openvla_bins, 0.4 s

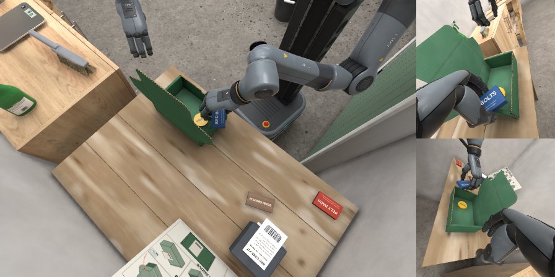R -205 -304 693, -5 34 94, 25 92 -32, 40, tips 17 19 123, 26 75 125, 6 75 125, -15 75 121. L 33 -94 700, 3 33 94, 100 5 -5, 40, tips 17 -17 124, 26 -73 125, 6 -73 125, -15 -73 121. Base. Camera 754, -2 -34 -94

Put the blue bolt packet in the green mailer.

128 128 128 128 128 128 105 128 128 128 128 128 128 128 128 128 128 128 128 65 90 145 128 138 159 66 128 128 128 128 128 128 128 128 128 128 128 128 128 128 128
